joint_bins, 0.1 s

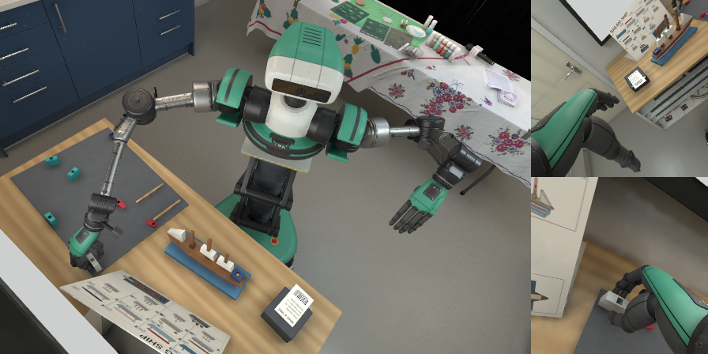R joints 89 65 -103 74 65 -38 60, 619 -464 39, 9 15 -98, 86 -51 1, 28, tips 15 26 125, 24 68 126, 7 68 126, -10 41 66, -21 39 60. L joints 92 118 -50 120 124 -84 -18, 297 412 364, 0 0 -100, -87 49 1, 96, tips 15 12 123, 21 -106 124, 4 -106 125, -13 -107 122, -28 -104 102. Torso joints 245. Base. Camera 894 -8 1146, -59 -1 -81, -25 95 17

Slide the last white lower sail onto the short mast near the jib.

128 128 128 128 128 128 128 50 128 130 128 128 125 128 128 126 128 128 128 128 128 128 128 128 128 128 128 128 128 128 255 128 128 128 128 128 128 128 128 128 128 128 128 128 128 128 128 128 128 128
